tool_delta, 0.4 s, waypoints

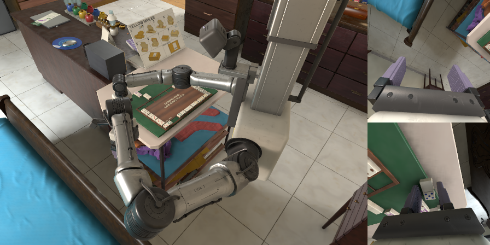R -304 980 1052, 0 100 0, -84 0 -55, 36. L -179 707 564, 0 100 0, 32 0 95, 94. Base. Camera 1010, 2 72 70, 100 -3 0

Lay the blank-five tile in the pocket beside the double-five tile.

R499499502500500500484 L500500500 B500500500
